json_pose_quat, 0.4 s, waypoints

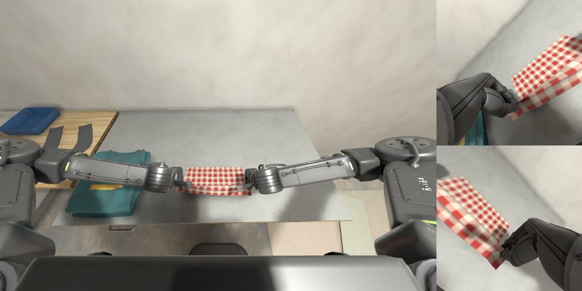R 373 -125 946, -17 0 -99, 98 8 -17, 0, tips 14 27 104, 18 39 104, 3 39 106, -11 39 102, -23 39 92. L 371 154 964, -17 -1 -99, -98 -3 17, 0, tips 13 -30 105, 18 -41 105, 5 -40 105, -10 -38 102, -23 -40 92. Base. Head 0 52. Camera 129 0 1530, 61 0 -79, 0 -100 0
{"right": {"position": [0.373, -0.125, 0.946], "rotation": [0.062, -0.677, -0.731, 0.060], "gripper": 0.000, "thumb": [0.014, 0.027, 0.104], "index": [0.018, 0.039, 0.104], "middle": [0.003, 0.039, 0.106], "ring": [-0.011, 0.039, 0.102], "little": [-0.023, 0.039, 0.092]}, "left": {"position": [0.371, 0.154, 0.964], "rotation": [0.064, 0.716, -0.692, -0.058], "gripper": 0.000, "thumb": [0.013, -0.030, 0.105], "index": [0.018, -0.041, 0.105], "middle": [0.005, -0.040, 0.105], "ring": [-0.010, -0.038, 0.102], "little": [-0.023, -0.040, 0.092]}, "base": [0.000, 0.000, 0.000], "head": [0.000, 0.906]}

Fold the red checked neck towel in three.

{"right": {"position": [0.384, -0.124, 0.909], "rotation": [0.066, -0.683, -0.725, 0.062], "thumb": [0.017, 0.060, 0.088], "index": [0.015, 0.022, 0.095], "middle": [0.004, 0.029, 0.100], "little": [-0.023, 0.040, 0.092]}, "left": {"position": [0.382, 0.154, 0.926], "rotation": [0.068, 0.716, -0.692, -0.062], "thumb": [0.018, -0.066, 0.085], "index": [0.015, -0.022, 0.095], "middle": [0.004, -0.032, 0.100]}}
